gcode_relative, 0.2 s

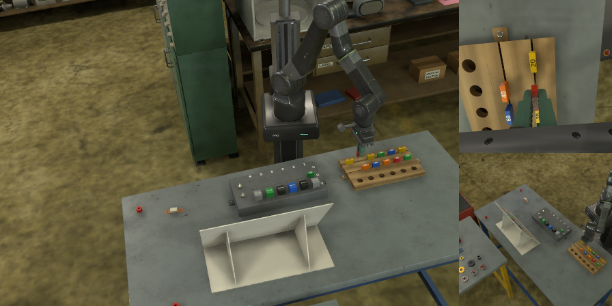R 429 260 68, 0 0 -100, -97 -24 0, 8. Base. Camera 1976 -102 1406, -76 -8 -64, -2 100 -9

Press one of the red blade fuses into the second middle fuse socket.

G91 G1 X6.2 Y-16.0 Z31.3 A0.0 B0.0 C0.0 S0.0
